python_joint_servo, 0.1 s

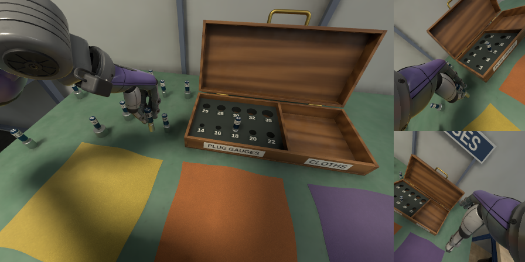R joints 45 119 29 102 -64 87 -156, 390 -352 403, 0 0 -100, 100 0 0, 96, tips 15 -12 123, 21 106 124, 4 106 125, -13 107 122. L joints 114 68 -70 137 70 -75 48, 440 164 127, 1 -1 -100, -93 37 -1, 7, tips 14 -34 124, 22 -56 126, 4 -55 125, -12 -50 122. Torso joints 358. Base. Head 9 49. Camera 184 12 384, 65 10 -75, 15 -99 0
right.servo_j([0.781, 2.071, 0.509, 1.773, -1.117, 1.523, -2.724])
right.gripper.move(0.096)
right.move_thumb(0.015, -0.012, 0.123)
right.move_index(0.021, 0.106, 0.124)
right.move_middle(0.004, 0.106, 0.125)
right.move_ring(-0.013, 0.107, 0.122)
left.servo_j([1.996, 1.190, -1.227, 2.393, 1.230, -1.309, 0.844])
left.gripper.move(0.007)
left.move_thumb(0.014, -0.034, 0.124)
left.move_index(0.022, -0.056, 0.126)
left.move_middle(0.004, -0.055, 0.125)
left.move_ring(-0.012, -0.050, 0.122)
torso.move(0.358)
base.move(0.000, 0.000, 0.000)
head.move(0.151, 0.850)

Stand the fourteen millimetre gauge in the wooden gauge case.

right.servo_j([0.782, 2.070, 0.509, 1.774, -1.117, 1.523, -2.724])
left.servo_j([2.009, 1.022, -1.245, 2.343, 1.133, -1.424, 1.032])
left.gripper.move(0.000)
left.move_thumb(0.018, -0.053, 0.117)
left.move_index(0.020, -0.043, 0.121)
left.move_middle(0.004, -0.050, 0.122)
left.move_ring(-0.012, -0.049, 0.122)
